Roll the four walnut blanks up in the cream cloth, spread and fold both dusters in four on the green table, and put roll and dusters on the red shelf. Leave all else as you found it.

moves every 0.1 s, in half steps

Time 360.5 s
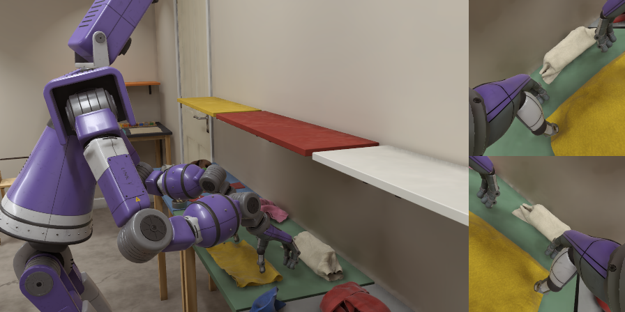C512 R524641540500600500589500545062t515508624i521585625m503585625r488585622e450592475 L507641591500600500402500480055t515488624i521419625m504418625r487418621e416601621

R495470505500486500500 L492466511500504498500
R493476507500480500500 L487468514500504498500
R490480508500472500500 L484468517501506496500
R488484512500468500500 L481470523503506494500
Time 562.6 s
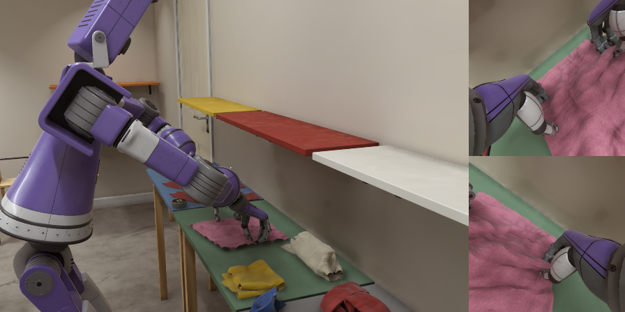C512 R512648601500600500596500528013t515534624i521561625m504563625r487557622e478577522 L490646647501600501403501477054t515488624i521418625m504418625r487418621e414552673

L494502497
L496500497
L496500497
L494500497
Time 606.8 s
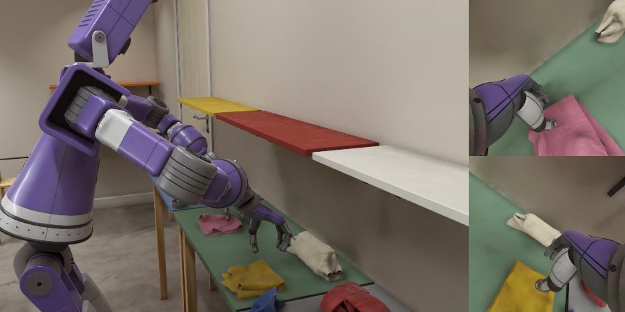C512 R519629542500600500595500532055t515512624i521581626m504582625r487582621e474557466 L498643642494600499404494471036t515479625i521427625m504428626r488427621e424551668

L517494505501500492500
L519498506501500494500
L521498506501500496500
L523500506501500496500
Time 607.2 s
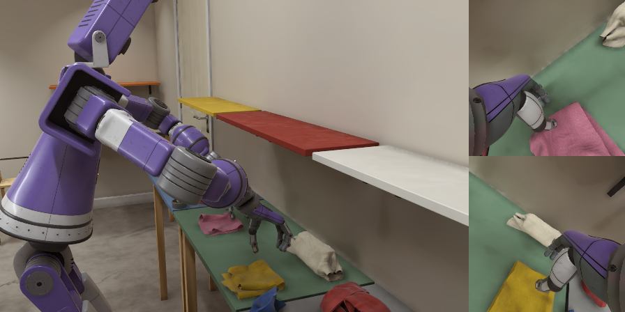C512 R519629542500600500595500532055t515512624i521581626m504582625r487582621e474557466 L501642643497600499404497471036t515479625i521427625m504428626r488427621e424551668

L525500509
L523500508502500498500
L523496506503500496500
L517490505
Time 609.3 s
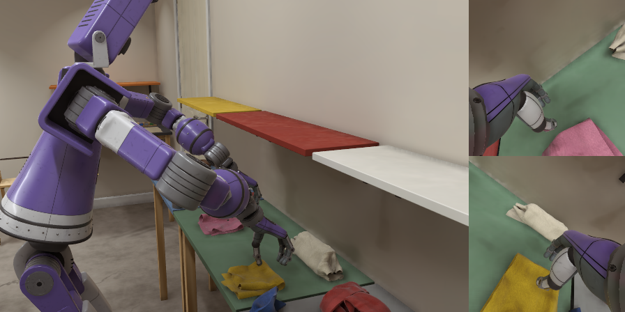C512 R520639540497600499595503531046t515517624i521577626m504578625r487578621e473560467 L508634646500600501404500471036t515479625i521427625m504428626r488427621e427547668

R503530496500500502500
R503530496
R500528498
R500528498500500500500
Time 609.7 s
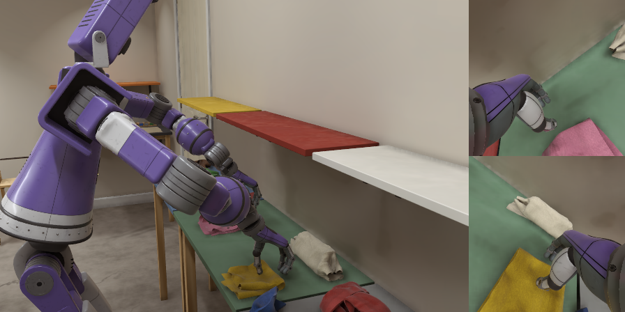C512 R520645539496600499595504531046t515516624i521577626m504577625r487578621e473563468 L508634646500600501404500471036t515479625i521427625m504428626r488427621e427547668

R500524500
R500518500
R500508500
hold
hold
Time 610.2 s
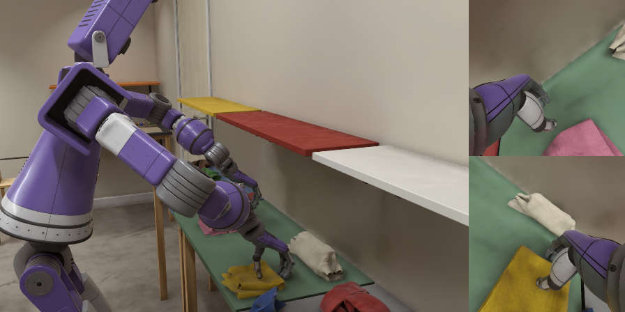C512 R520647539496600499595504532046t515516624i521577626m504577625r487578621e473565469 L508634646500600501404500471036t515479625i521427625m504428626r488427621e427547668

Rt500505500i500495500m500494500r500495500
R496504497t500511500m500490500r500489500
R494504497t500510500i500494500m500495500r500495500
R493504497t500504500i500494500m500495500r500495500
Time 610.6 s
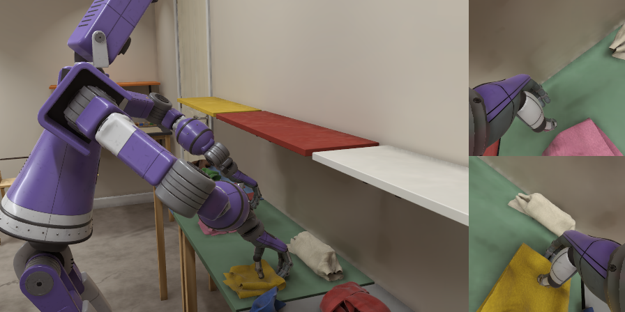C512 R520647539496600499595504532033t515523624i521572626m504570625r487571622e473565469 L508634646500600501404500471036t515479625i521427625m504428626r488427621e427547668

R493504497t500504500i500495500
R493504497t501504499i500497499r500494500
R491504496t501510498i500494499m500497499r500494500
R491504496t501514497i500492498m500495499r500494500
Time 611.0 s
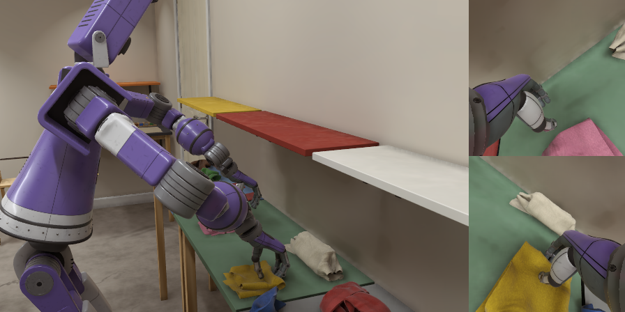C512 R518648539496600499595504532021t515529623i521566625m504566625r487565622e472565468 L508634646500600501404500471036t515479625i521427625m504428626r488427621e427547668

hold
R496502497t501506498r500497500
Rt500500501m500498500r500497500
Rt500497501i500501501m500499500
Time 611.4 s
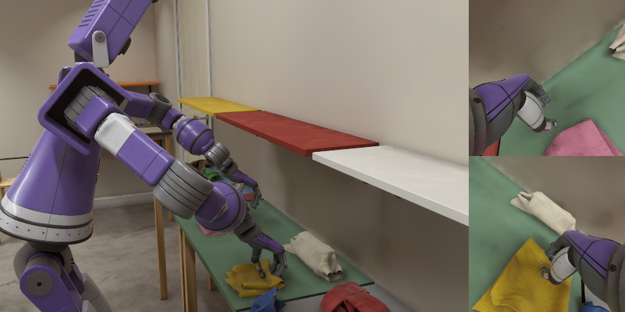C512 R518648538496600499595504532010t516537622i521561624m504562624r487561622e472565468 L508634646500600501404500471036t515479625i521427625m504428626r488427621e427547668

Rt500495502i500502501
Rr500498500
R500502500
hold
Rt500502500i500497500m500498500
Rt500507498i500495499m500497499
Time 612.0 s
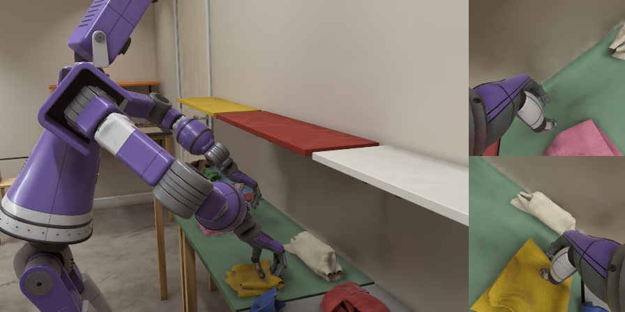C512 R518648538496600499595504532012t516535623i521562625m504562624r487559622e472565468 L508634646500600501404500471036t515479625i521427625m504428626r488427621e427547668

R498502500r500499500
Rt501507498i500496499m500497500r500498500
R498502500500500498500
Rm500498500
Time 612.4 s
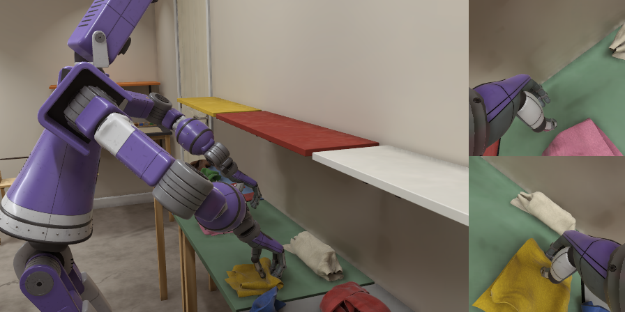C512 R517648538497600499595504532006t515538622i521559624m504559624r487557622e471565468 L508634646500600501404500471036t515479625i521427625m504428626r488427621e427547668

Rt501506498i499496499m500498499r500498500
hold
R498502500500500498500
Ri500496499
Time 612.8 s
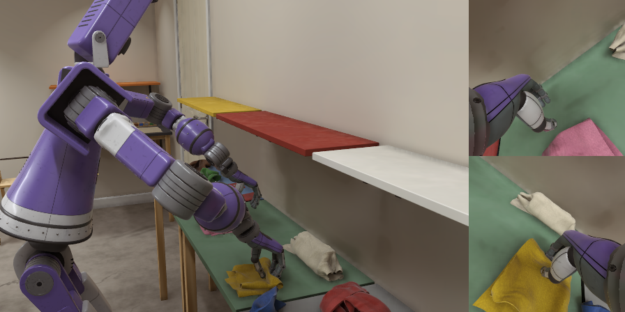C512 R517648538497600499595503531005t515539622i520559624m504558624r487556622e471565467 L508634646500600501404500471036t515479625i521427625m504428626r488427621e427547668

hold
Rt501506499
Rm500498500
Ri500495499
Rt501507498r500498500
R498496498m500497500e504492499
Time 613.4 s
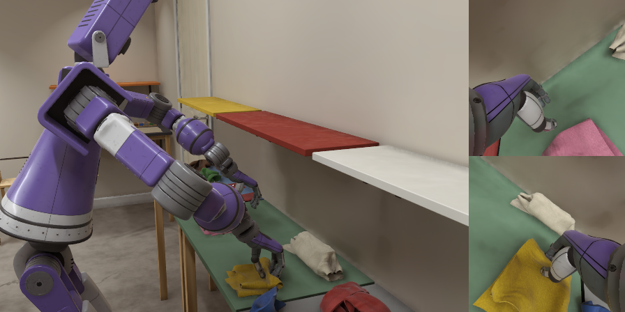C512 R517648538498600499595502532004t515539623i521559625m504557624r487555622e471565467 L508634646500600501404500471036t515479625i521427625m504428626r488427621e427547668

R498488498i500494498m500497499
R498476500500500498500t501508498
R498470502501500496500m500497499r500498499
R496466501i499494498
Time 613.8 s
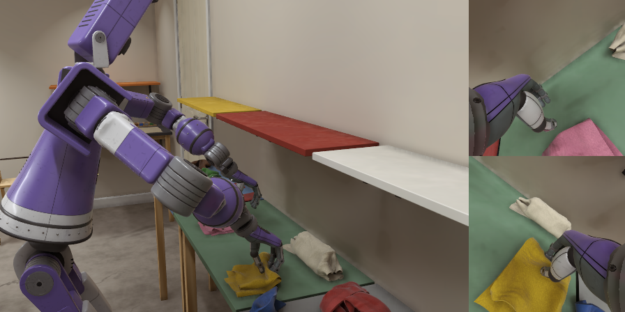C512 R517642538499600499595501532004t515539623i521558625m504557625r487554622e471563466 L508634646500600501404500471036t515479625i521427625m504428626r488427621e427547668

R496466501502498498500
R494466501502498498500t501509497i499493498m501496499
R492466500500498498500
R492466500500498498500
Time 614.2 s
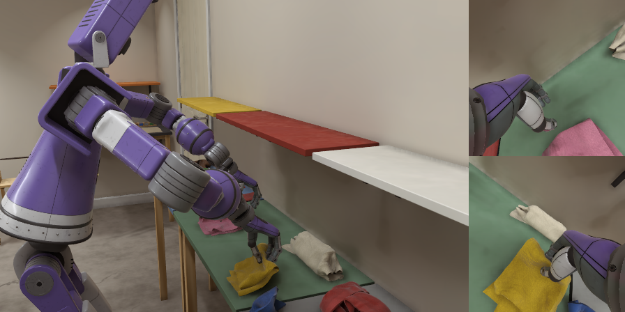C512 R515635538501600500594499533004t515538623i521558625m504556625r487554622e471560463 L508634646500600501404500471036t515479625i521427625m504428626r488427621e427547668

R491468502500498498500r501498500
R489468502500498498500
R489466502500498498500
R489468504501498496500r500499500
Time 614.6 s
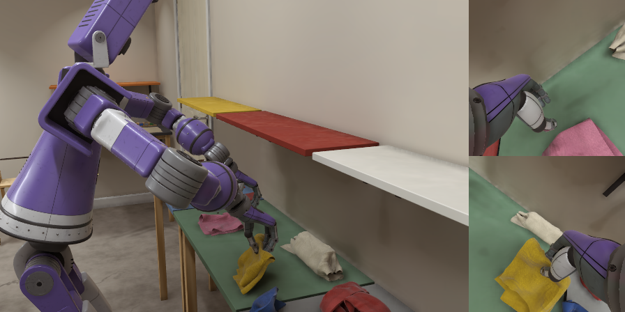C512 R513628539503600501594497534004t515538623i521558625m505556625r488553622e470557461 L508634646500600501404500471036t515479625i521427625m504428626r488427621e427547668

R491468504501496496500t501510497
R491468504e501482492
R491468506500498498500e503482494
R491468506500498498500i500492498
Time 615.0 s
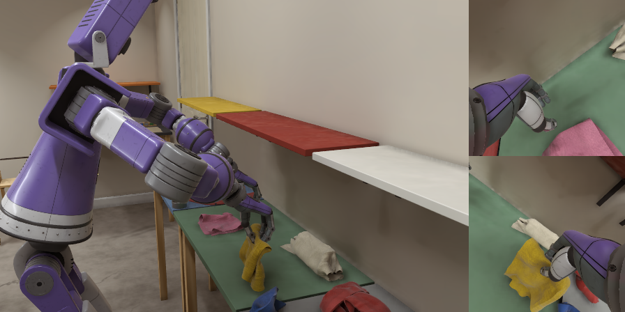C512 R511622540505600501593495536004t515539623i521558625m505556625r487553622e470554459 L508634646500600501404500471036t515479625i521427625m504428626r488427621e427547668

R493468507500496498500m500496498
R492466509502496498500
R493468507500498498500r500498499
R490468508501498496500t501511496
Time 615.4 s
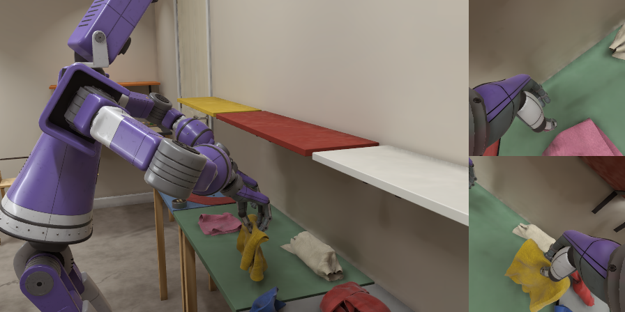C512 R509614541507600502592493538004t515538624i521558626m504556625r487552622e470552458 L508634646500600501404500471036t515479625i521427625m504428626r488427621e427547668

R490470508501496496500m500496498
R495474507r500499500
R495480505
R498490502
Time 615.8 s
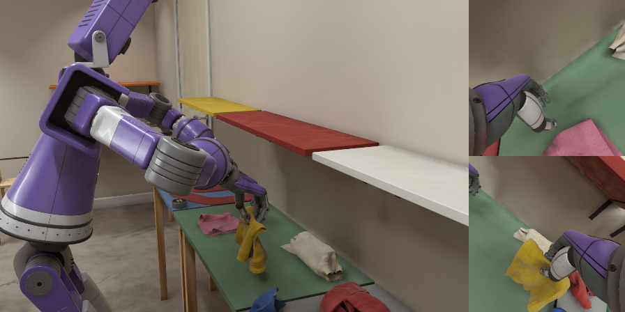C512 R508609543508600502592492539003t516538624i521558626m504556625r487552622e470550458 L508634646500600501404500471036t515479625i521427625m504428626r488427621e427547668

hold
hold
hold
hold
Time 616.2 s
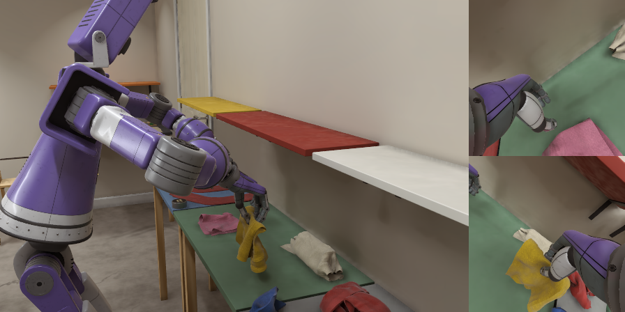C512 R508609543508600502592492539003t516538624i521558626m504556625r487552622e470550458 L508634646500600501404500471036t515479625i521427625m504428626r488427621e427547668

hold
hold
hold
hold
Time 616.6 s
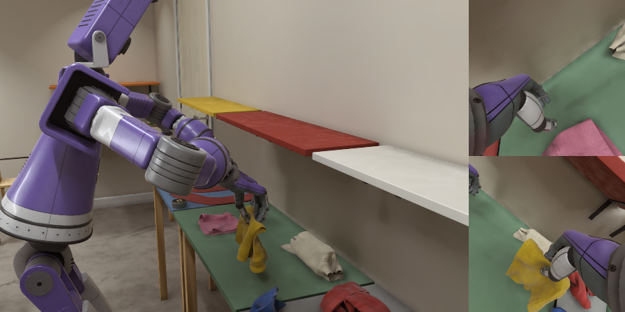C512 R508609543508600502592492539003t516538624i521558626m504556625r487552622e470550458 L508634646500600501404500471036t515479625i521427625m504428626r488427621e427547668

hold
hold
hold
R500498502
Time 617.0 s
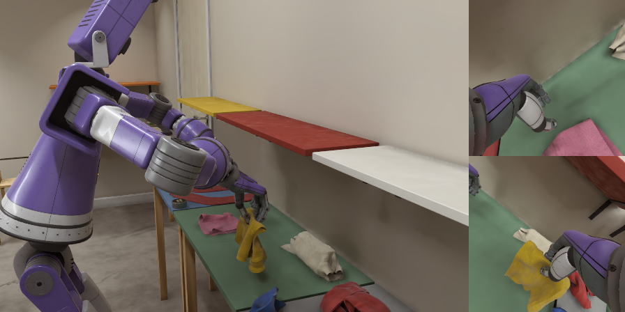C512 R508609543508600502592492539003t516538624i521558626m504556625r487552622e470550458 L508634646500600501404500471036t515479625i521427625m504428626r488427621e427547668

R496490509500498498500
R493478517
R487466528501498496500
R483458535501498496500
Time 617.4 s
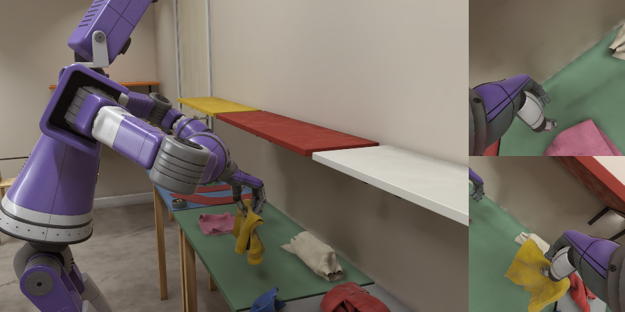C512 R506604547510599503591490541003t516538624i521558626m504556625r487552622e472550460 L508634646500600501404500471036t515479625i521427625m504428626r488427621e427547668

R480452541501496496500
R480450541501496496500e529492530
R480450539501496496500e530490534
R482452539501498496500e532492537
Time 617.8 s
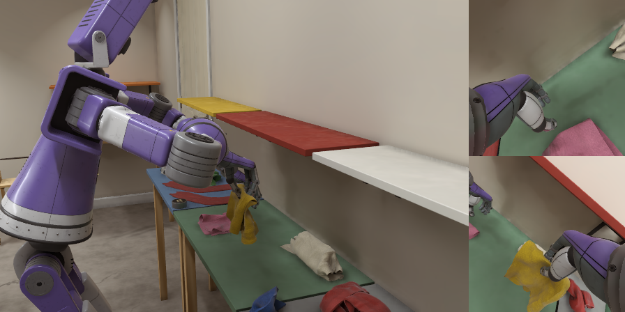C512 R503595555513599504589487543003t516538624i521558626m504556625r487552622e477549466 L508634646500600501404500471036t515479625i521427625m504428626r488427621e427547668

R482454539501498496500
R482452541501496494500
R482450543501496494500
R482452543503496494500
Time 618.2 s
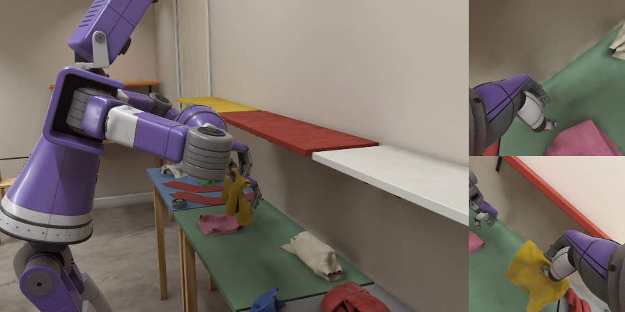C512 R499585563516599505588483545003t516539623i521558626m504556625r487552622e484548475 L508634646500600501404500471036t515479625i521427625m504428626r488427621e427547668

R484452544503498493500
R484456542501498492500
R484454542501496492500
R486454544501496492500e524478557
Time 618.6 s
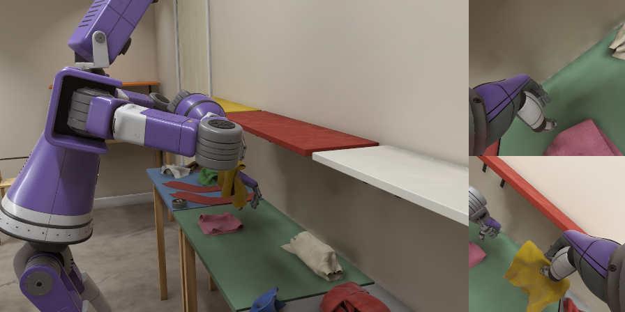C512 R495575572521597507586478546003t516539623i521558626m504556625r487552622e489546487 L508634646500600501404500471036t515479625i521427625m504428626r488427621e427547668

R486454544501498492500e523474561
R484454544501498492500e519474563
R484456544501496492500
R484454544502496490500
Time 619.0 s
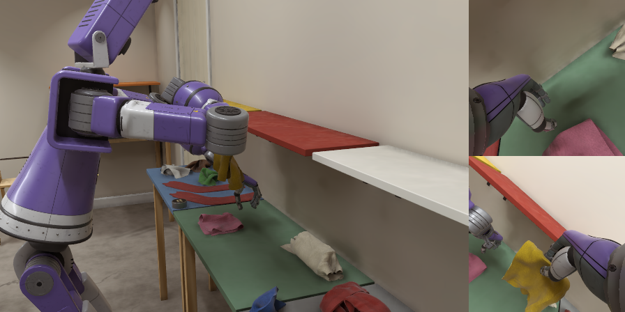C512 R492564583528596509583472548003t516539623i521558626m504556625r487552622e493541500 L508634646500600501404500471036t515479625i521427625m504428626r488427621e427547668

R485456546504498491500e509466561
R485458548504498491500e508444554
R487460548504500491500e504428554
R487464548504500491500e496422552
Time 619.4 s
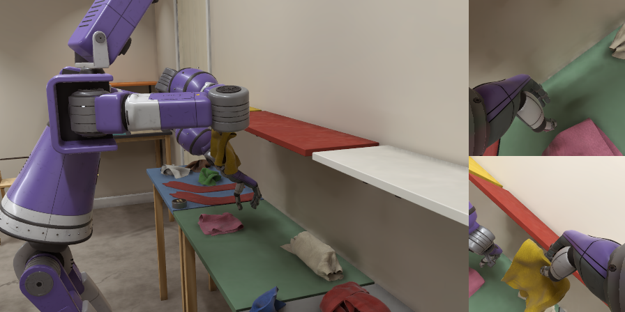C512 R489555593534593511581465548003t516539623i521558626m504556625r487552622e495530512 L508634646500600501404500471036t515479625i521427625m504428626r488427621e427547668

R486464552504500489500e492420553
R488466553504502489500e486426554
R488470555506502489500e483440556
R488468555506502489500e477440555
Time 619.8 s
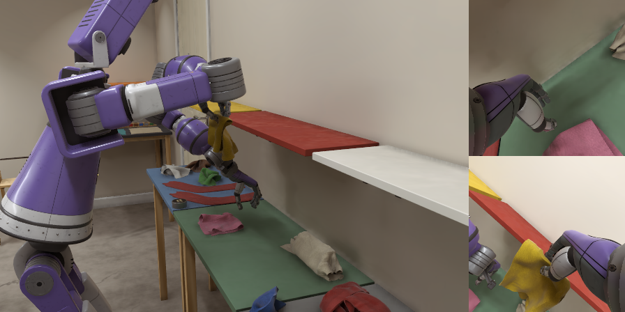C512 R487548603541590514578457546003t516539623i521558626m504556625r487552622e492515524 L508634646500600501404500471036t515479625i521427625m504428626r488427621e427547668

R492478543504502491500e482460543
R494480531503500493500e486476530
R497492518503500496500
hold
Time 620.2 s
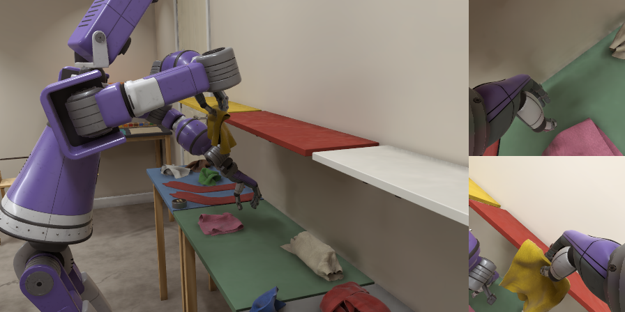C512 R486544611546587516576452544003t516539623i521558626m504556625r487552622e489509531 L508634646500600501404500471036t515479625i521427625m504428626r488427621e427547668

hold
hold
hold
hold
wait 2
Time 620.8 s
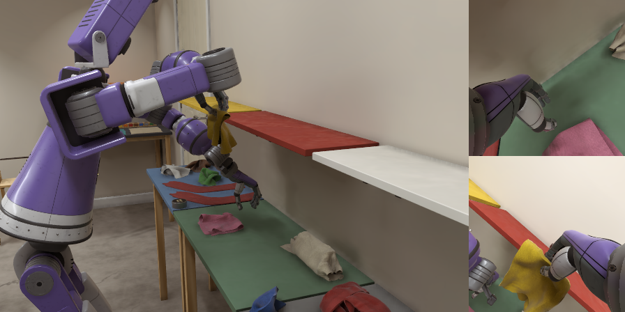C512 R486544611546587516576452544003t516539623i521558626m504556625r487552622e489509531 L508634646500600501404500471036t515479625i521427625m504428626r488427621e427547668

R507502503
R517502507
R527504509500502502500
R532506512
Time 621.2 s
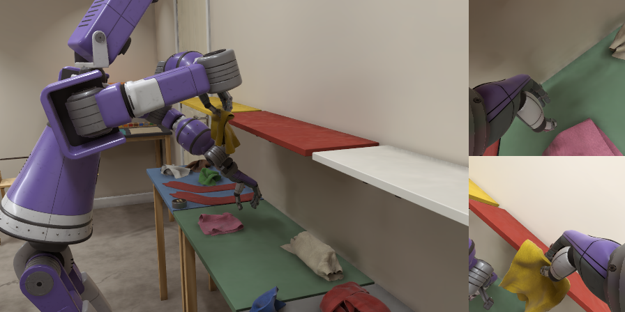C512 R489545612546588515577453543003t516539623i521558626m504556625r487552622e489510530 L508634646500600501404500471036t515479625i521427625m504428626r488427621e427547668

R538506515
R538506515500500502500
R538506513
R538506513502502502500e503506494
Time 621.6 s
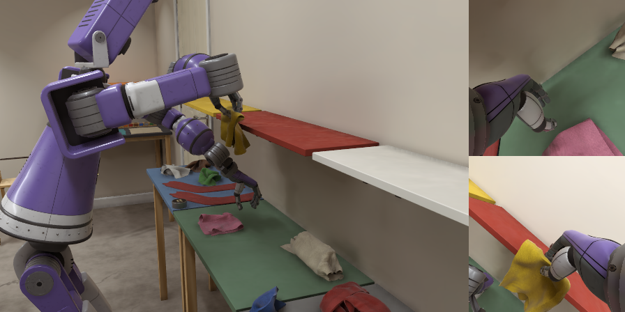C512 R497546615544588515578454543003t516539623i521558626m504556625r487552622e490512529 L508634646500600501404500471036t515479625i521427625m504428626r488427621e427547668

R538504513e500502498
R536504513500502502500e500502500
R536504513
R538504515500500502500
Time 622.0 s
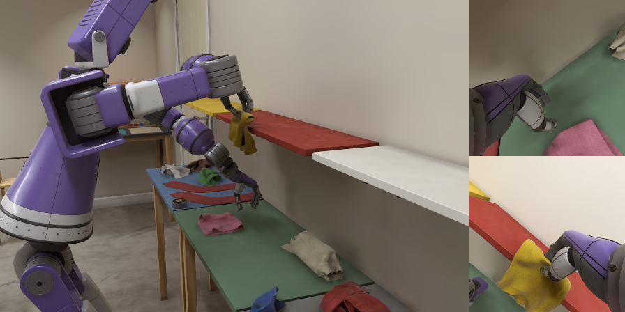C512 R506548618543589514579455542003t516539623i521558626m504556625r487552622e490513529 L508634646500600501404500471036t515479625i521427625m504428626r488427621e427547668

R538504513502500502500
R538502513
R538502513500502502500
R538504513500502502500
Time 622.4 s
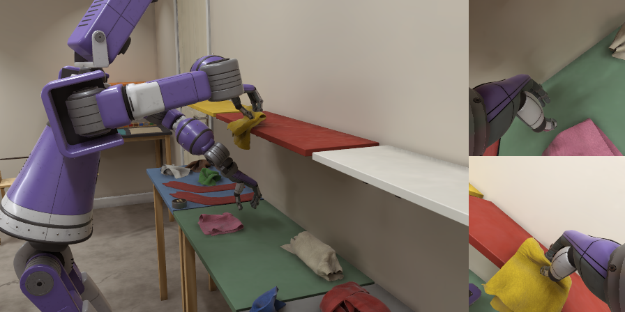C512 R514548621541590513580457542003t516539623i521558626m504556625r487552622e491515530 L508634646500600501404500471036t515479625i521427625m504428626r488427621e427547668

R538504513e499500506
R538504513502500502500
R538502513
R538504513500502502500
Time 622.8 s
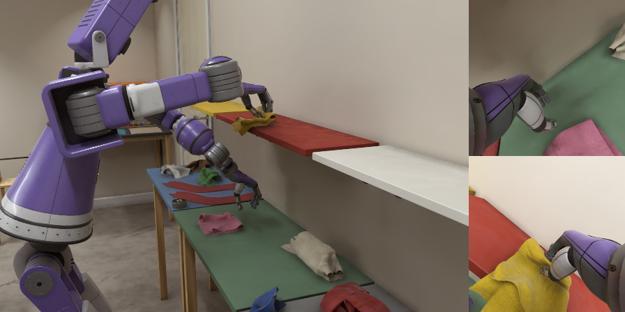C512 R522549624540591514581458541003t516539623i521558626m504556625r487552622e491516531 L508634646500600501404500471036t515479625i521427625m504428626r488427621e427547668

R538504513500502502500
R537504511500502502500
R539504511
R538504513502502502500
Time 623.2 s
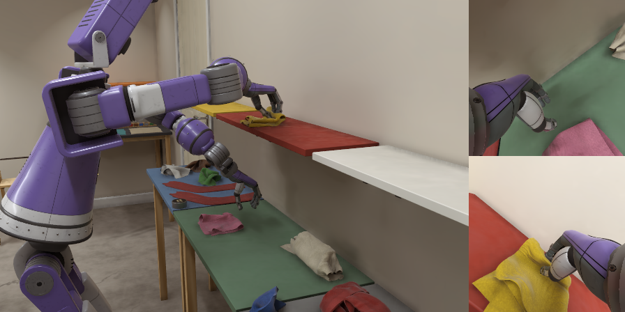C512 R530550627539591513582460540003t516539623i521558626m504556625r487552622e490518534 L508634646500600501404500471036t515479625i521427625m504428626r488427621e427547668

R538504513
R537504511
R531504510500500500500e495500513
R521502508500502502500
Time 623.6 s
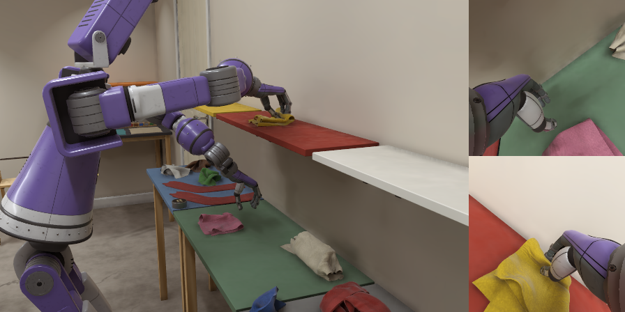C512 R537551629537592512583461540003t516539623i521558626m504556625r487552622e489519537 L508634646500600501404500471036t515479625i521427625m504428626r488427621e427547668

R511500504
hold
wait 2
Rt500508498i500494498m500498499r500501500
Rt500498500i500502499m500505500r500508500
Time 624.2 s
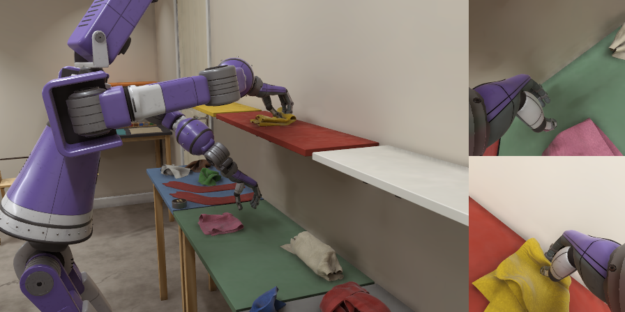C512 R538551629537592512584461539003t516539623i521558626m504556625r487552622e489519538 L508634646500600501404500471036t515479625i521427625m504428626r488427621e427547668

Rt499487501i500511500m500512500r500517500
Rt499483501i500513500m500512500r500519500
Rt499484501i500511500m500511500r500512499
Rt500486500r500506499
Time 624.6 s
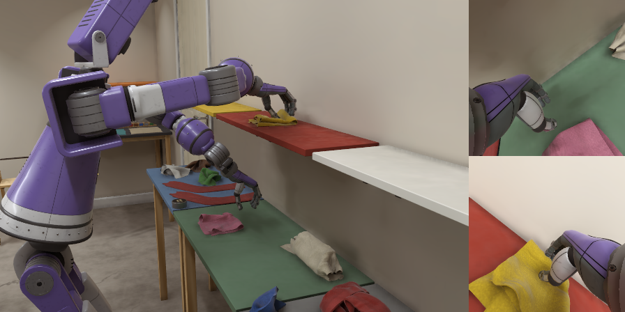C512 R538551629537592512584461539026t515528624i521571626m504569625r487571622e489519538 L508634646500600501404500471036t515479625i521427625m504428626r488427621e427547668

Rt500487500
Rt500488501
Rt500489501
Rt500489501
Rt500490501
